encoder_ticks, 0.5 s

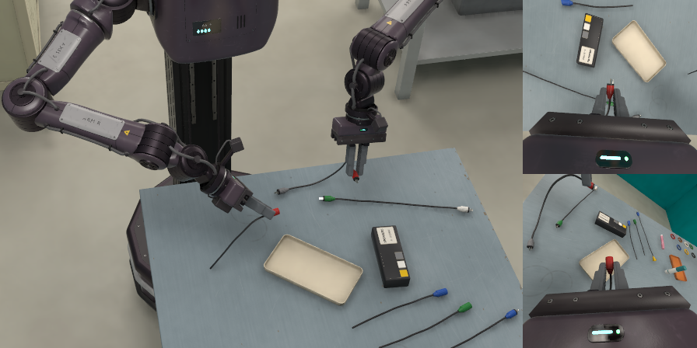R joints 61 49 -74 108 -38 -4 28, 523 -5 159, 32 73 -60, 86 4 51, 13. L joints 108 66 -112 126 -63 -11 -35, 463 217 162, 35 -13 -93, -6 -99 12, 13. Torso joints 734. Camera 1626 -395 1591, -63 21 -75, 29 96 3
2742,2611,1209,3275,1621,2006,2369,13,3280,2793,768,3476,1326,1923,1654,13,734

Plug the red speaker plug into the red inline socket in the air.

2837,2565,1175,3167,1534,2162,2242,0,3298,2724,774,3473,1367,1983,1487,0,735
